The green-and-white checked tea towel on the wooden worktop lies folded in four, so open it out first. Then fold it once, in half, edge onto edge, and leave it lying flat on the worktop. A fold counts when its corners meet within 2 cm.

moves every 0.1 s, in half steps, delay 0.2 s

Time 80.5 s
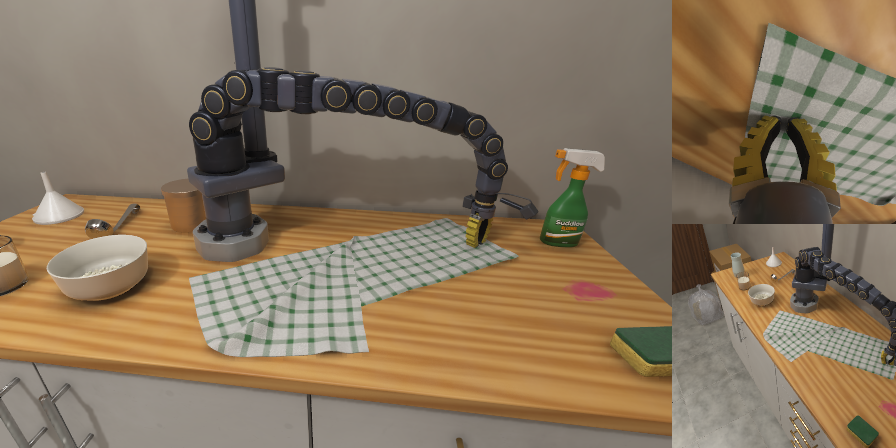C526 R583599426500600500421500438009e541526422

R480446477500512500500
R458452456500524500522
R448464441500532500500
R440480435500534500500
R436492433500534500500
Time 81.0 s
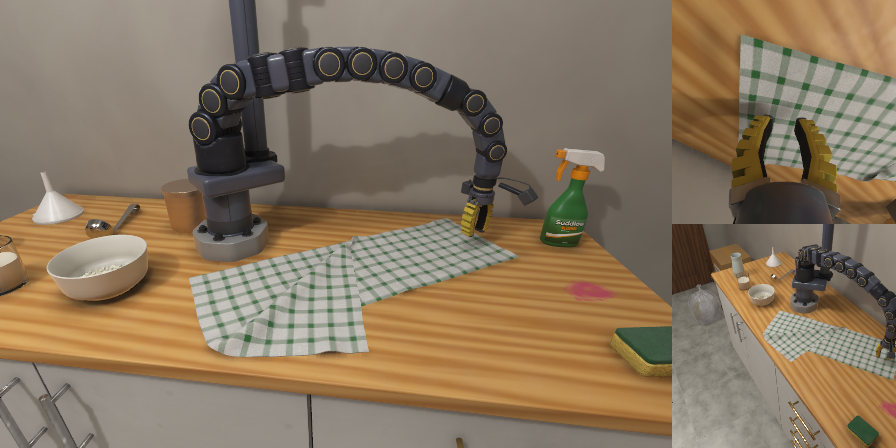C526 R577587420500600500414500449033e538512420

R435496430499536502500
R438498429499536502500
R435500430500534500500
R434498428500534500500
R433500430499536502500
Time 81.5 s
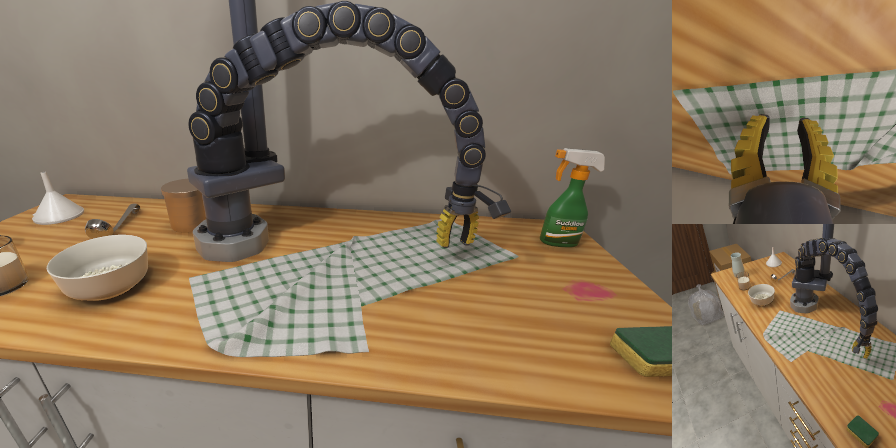C526 R560586401500600500402500480034e531499410

R433498430500536500500
R432498429500534500500
R434500428500534500500
R432500429499536502500
R432498427497536501500
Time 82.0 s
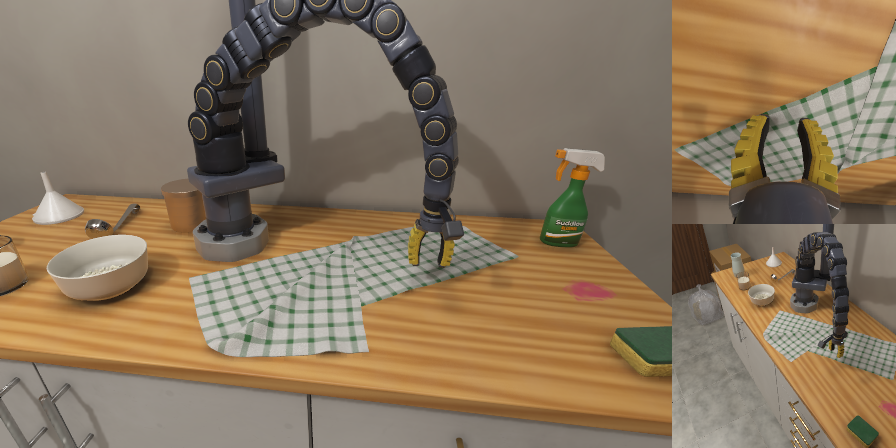C526 R541585382501600501401500513034e521494395

R433498425498536499500
R432500429500534500500
R432500429501534503500
R432500429499534502500
R433502430500534500500
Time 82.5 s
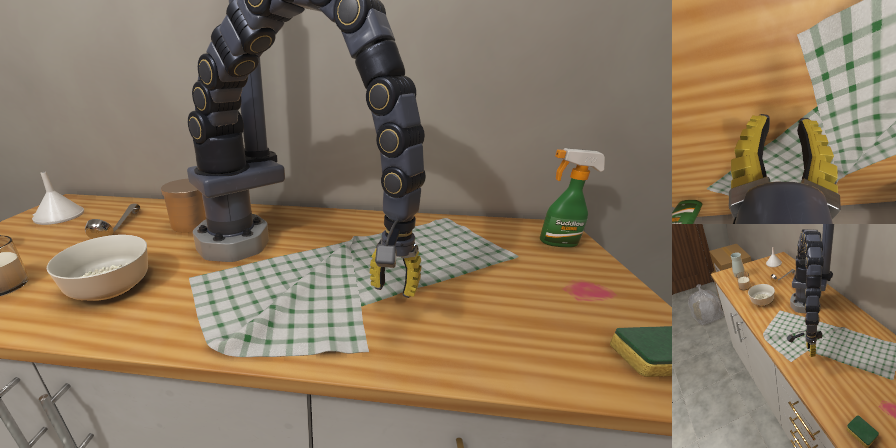C526 R522585362500600500411500545034e509491379

R448518445500528500500
R466536464500518500500
R483544483500508500500
R496542494
R500528500
